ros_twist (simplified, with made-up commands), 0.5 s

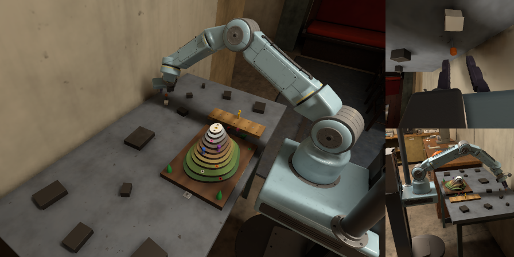R 762 -124 858, 36 -35 -86, 71 71 0, 29. Base. Camera 164 674 1445, 37 -67 -64, -85 -52 5

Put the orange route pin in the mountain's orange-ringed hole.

twist: {linear: {x: 0.000, y: 0.002, z: -0.027}, angular: {x: 0.01, y: -0.01, z: 0.00}}
gripper: {position: 0.024}
cmd_vel: {linear: {x: 0.000, y: 0.000}, angular: {z: 0.000}}
